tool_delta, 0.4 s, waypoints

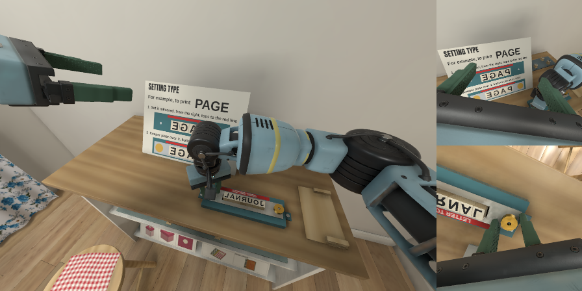R -23 413 252, 2 100 2, -94 2 -33, 35. L -198 83 273, 58 36 73, 73 17 -66, 110. Base. Camera 1272, 0 66 75, 100 0 0

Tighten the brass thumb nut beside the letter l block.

R500500500500500416500 L500500500 B500500500
